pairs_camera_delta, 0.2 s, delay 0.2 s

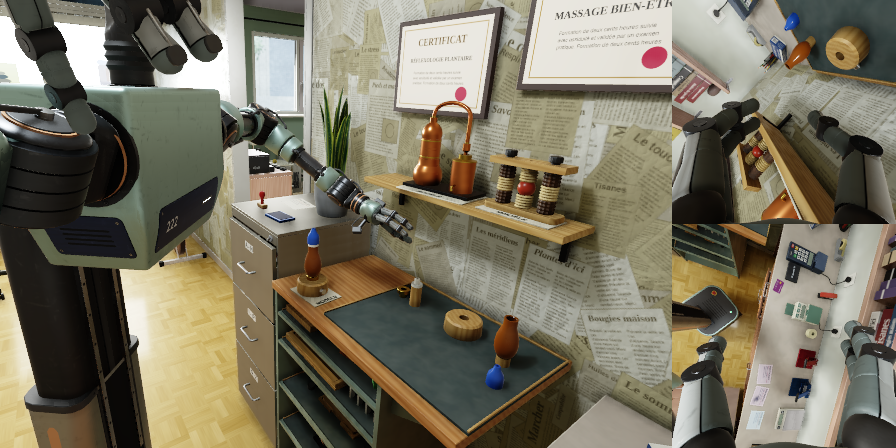R -132 -86 236, 40 84 37, 76 -7 -65, 126, tips 0 -75 146, 12 74 147, -12 74 147. L 190 28 1067, 74 53 -42, 23 39 89, 53, tips 0 35 146, 12 -35 147, -12 -35 147. Base. Camera 1497, 4 -95 -32

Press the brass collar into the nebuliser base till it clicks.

R: position x=+0 y=+0 z=+0 | L: position x=+8 y=+20 z=+43 rotation rx=-11.7 ry=-27.3 rz=+7.1 grip=+1 thumb thumb_x=+0 thumb_y=+0 thumb_z=+0 index index_x=+0 index_y=+0 index_z=+0 middle middle_x=+0 middle_y=+0 middle_z=+0 | base forward=+0 left=+0 turn_left=+0.0
